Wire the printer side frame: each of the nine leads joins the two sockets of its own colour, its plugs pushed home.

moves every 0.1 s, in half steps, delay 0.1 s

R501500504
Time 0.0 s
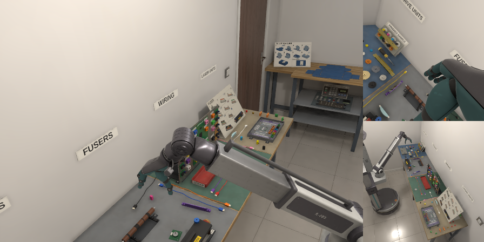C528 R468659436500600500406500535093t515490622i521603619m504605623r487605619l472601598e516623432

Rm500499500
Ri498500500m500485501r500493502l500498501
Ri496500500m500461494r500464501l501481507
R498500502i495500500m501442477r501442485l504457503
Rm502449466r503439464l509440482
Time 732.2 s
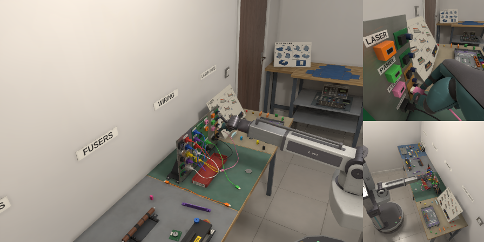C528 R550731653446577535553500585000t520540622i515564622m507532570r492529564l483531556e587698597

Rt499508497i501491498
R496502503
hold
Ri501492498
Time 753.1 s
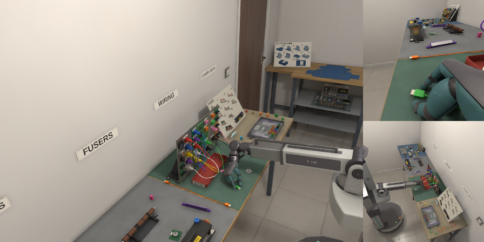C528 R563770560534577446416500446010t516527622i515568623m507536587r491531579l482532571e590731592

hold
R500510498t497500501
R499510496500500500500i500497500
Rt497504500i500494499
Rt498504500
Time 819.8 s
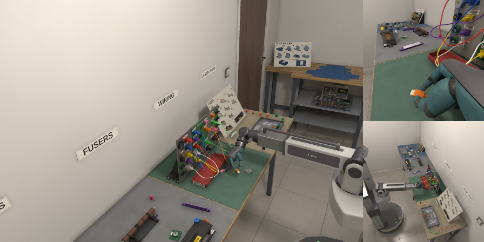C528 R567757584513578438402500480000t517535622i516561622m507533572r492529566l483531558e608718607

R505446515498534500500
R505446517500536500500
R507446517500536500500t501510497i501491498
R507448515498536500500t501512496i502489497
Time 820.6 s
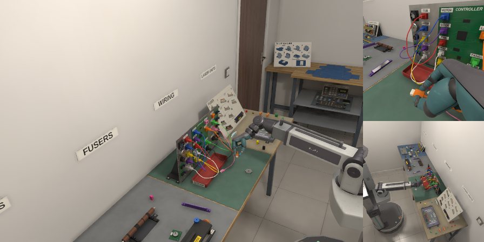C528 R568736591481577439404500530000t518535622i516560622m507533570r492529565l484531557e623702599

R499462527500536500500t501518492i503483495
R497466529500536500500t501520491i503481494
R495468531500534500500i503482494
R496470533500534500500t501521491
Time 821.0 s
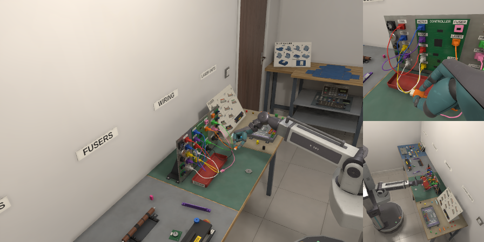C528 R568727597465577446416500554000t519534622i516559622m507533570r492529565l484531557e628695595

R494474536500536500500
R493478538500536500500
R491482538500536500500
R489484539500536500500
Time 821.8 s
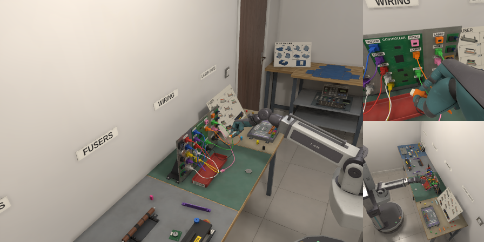C528 R564717616442577473459500591000t519535622i516560622m507533570r492529565l484531557e625687589

R489488539500538500500
R489488539502538500500
R487488539502536500500
R487486541500536500500
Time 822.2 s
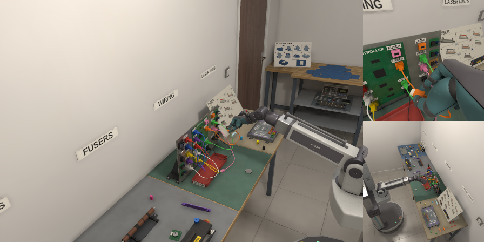C528 R562714623437577488482500598000t519535622i516560622m507533570r492529565l484531557e620685588

R487486539500536500500
R487486539500536500500
R487486541500536500500
R485486541500536500500
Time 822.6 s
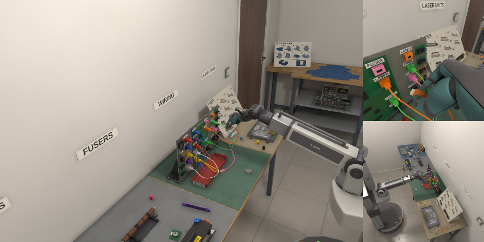C528 R559711633436576505508500600000t519535622i516560622m507533570r492529565l484531557e612682589

R485486543502536500500t501519492i503481494
R485486543502538500500
R483486544500536500500
R482486544500534500500
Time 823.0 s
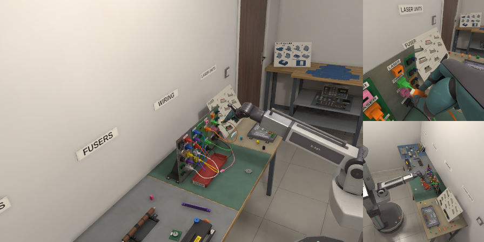C528 R556707644440576525538500592000t519535622i516560622m507533570r492529565l484531557e597678592

R473492543500526500500t500513495i502487496
R464498539500516498500t500508497i501492498m500500499r499500498
R467502528500508498500
R477504516
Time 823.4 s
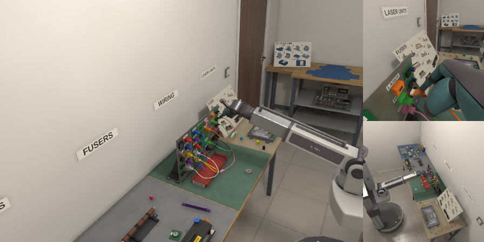C528 R550706653446577534553500585000t519535622i516561622m507533570r492529565l483531557e585676599

R489502508l500501500
R496500503
hold
hold
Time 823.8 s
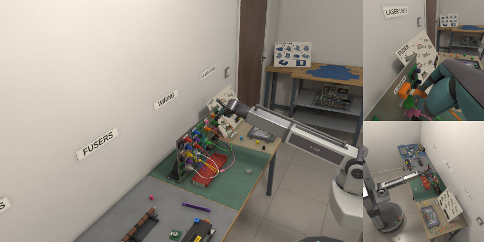C528 R548706654446577534554500584000t519535622i516561622m507533570r492529564l483531556e583676599

R494502501508500497500
R490504502515500493500
R491502504511500494500
R493500505
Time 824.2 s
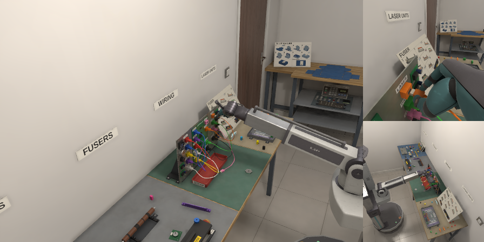C528 R547707655449576540553492584000t519535622i516561622m507533570r492529564l483531556e581679598

R495500505
R496502503
R496500503501500496500
R496498503501500494500
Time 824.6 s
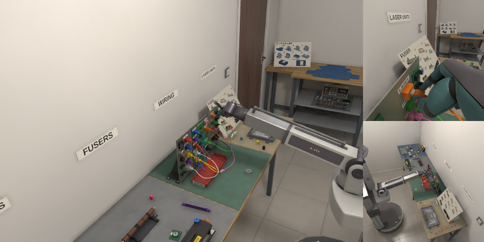C528 R546707655450577540553491584000t519535622i516561622m507533570r492529564l483531556e580679598

R496500503498496500500
R499502504497492507500t500510497i501489497
R501502504499498514500t500508498i501491498
R498502500499506516500t500509497i501490497
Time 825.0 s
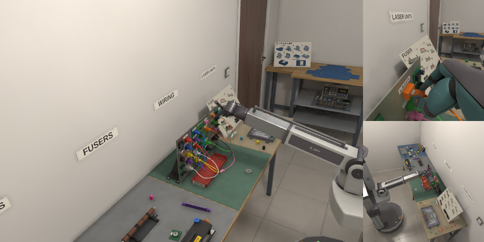C528 R546706655447576538551493586000t518535622i516561622m507533570r492529564l483531556e581679599

R496502499497510509500t501508497i501491498
R496500499500510498500t501511496i501489497
R494498501502502489500t502513496i502487497
R496498503503494485500t502514495i503484496
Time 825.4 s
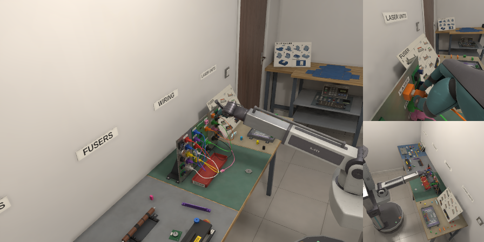C528 R546706655447574541556495583000t518535622i516561622m507533570r492529564l483531556e580679598

R496500503503494493500t502516494i503482495
R498502502501498504500t502518492i503481494
Rt502519492
hold
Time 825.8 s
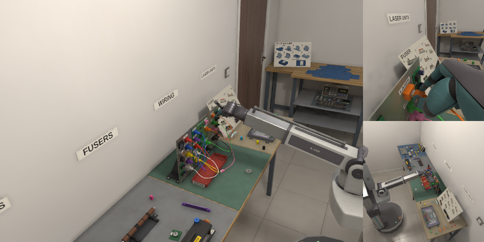C528 R546706655447575540554493584000t519535622i516560622m507533570r492529564l483531556e581679598

Rt501519492
hold
R496502503500500502500
R498504500506498511500
R500506500513496518500
R500508500518498521500
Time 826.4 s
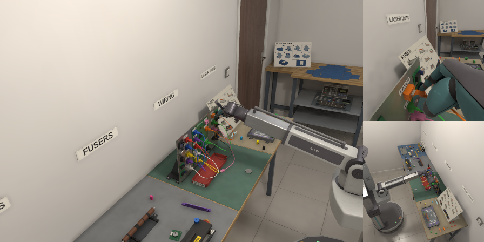C528 R546706655443570542554494584000t519535622i516560622m507533570r492529564l483531556e584682597

R498506500518500521500
R498504498516500521500
R498504500516500521500
R498504500514500520500
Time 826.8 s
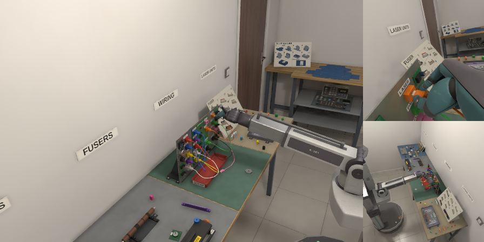C528 R546707655434557549554492583000t519535622i516560622m507533570r492529564l483531556e587688594

R498506500513500518500
R496504499515504516500
R494504499514508510500
R494502503505498505500t500521491i504479493
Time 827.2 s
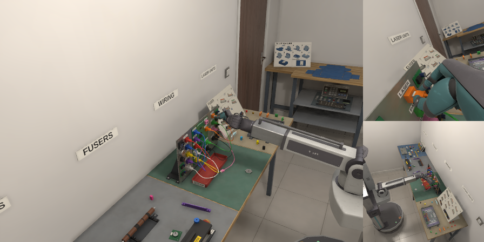C528 R546707655428542555557490582000t518535622i516560622m507533570r492529564l483531556e589696592

R495500507496488501500
R495496505487500498500
R494496501483514497500t500514496
R496498501487506496500t501515495i498486494l501500501
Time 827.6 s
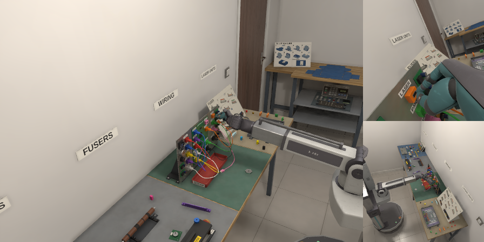C528 R545707656427542554556492582000t516544619i522552620m507533570r492529564l483531556e589695593

R499500504498492498500t502516494i498484493
R501500504t502518493i499482492
Rt504519492i501482492
Ri502482492
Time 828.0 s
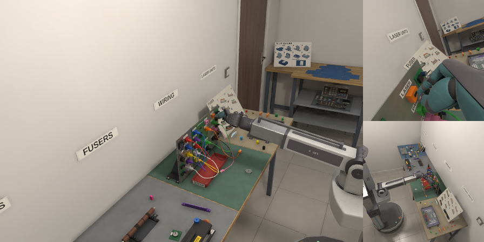C528 R545707656427545552556495583000t513544621i518551620m507533570r492529564l483531556e589693593

Rt504516494i502487494r500500498
Rt503507498i501496498m500499498r500499497l500500498
Rt502503499i500499499m500500501r500500499l501500502
Rt502503499i500497499m500500504r500501502l501500505
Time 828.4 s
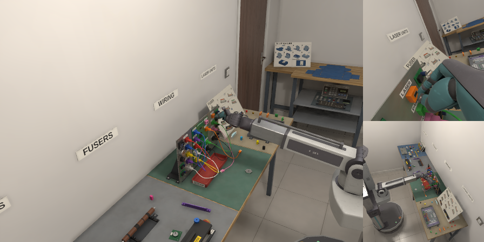C528 R545707656427545552556495583000t513544621i518553620m507533570r492528563l483531556e589693593

R506500497t502502499i501498499m500500503r500501504l500500502
R518498489t501494500i499504501m500501503r500501506l501499505
R533500482500498498500t501485500i498513502m500501507r499501506l500501510
R547506479500490498500t500482501i498515503m500502510l500500509
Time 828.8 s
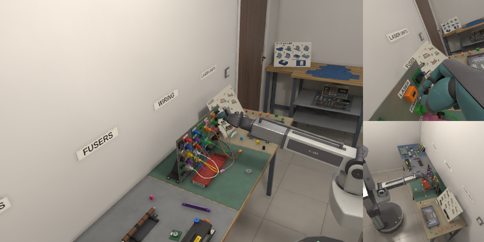C528 R548707654427545552556495583000t514541621i518556621m507534573r492529569l483530560e593693591

R552516485501482496500t500487501i498511502m500503509r500501503l499502508
R544528496501472492500m500502505r500501503l500501505
R534536506500466490500m500501506r500501503l500502504
R530538511500464490500t501500500m500500504
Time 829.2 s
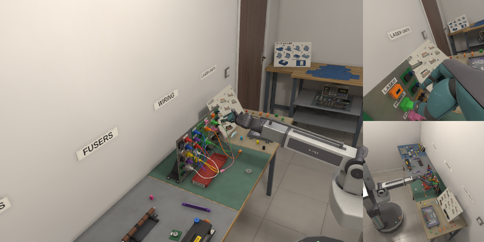C528 R557711651422548540541493591012t514526622i515570623m507536583r492531576l482532569e609697592

R530538511500464490500i500499500r500500502l500501502
R528536509500464490500t501501500
R528536509502466487500i500499500
R528536509502466487500
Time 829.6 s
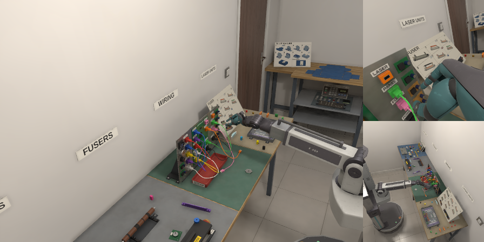C528 R564720652418554518515490598012t515526622i515569623m507536587r492531578l481533571e622702600

R526536510500464490500
R524534510500464490500
R524534510500464490500
R524534508500462490500
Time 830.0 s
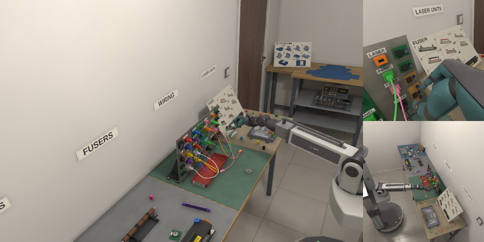C528 R569727653420559500492489599011t515526622i515569623m507536587r492531578l481533571e630705607

R524532508502462489500
R524532508502462489500
R524534508502464489500
R524534508500464490500
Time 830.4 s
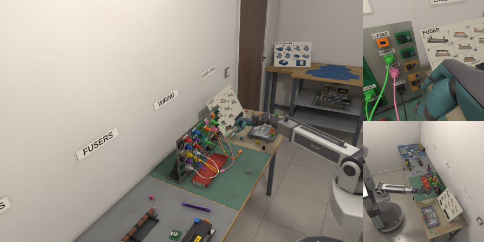C528 R575734654427565480465489593011t515526622i515569623m507536587r492531578l481533571e638708619

R524534508500464488500
R524536510502464487500
R522536508502464489500
R522538508500464490500
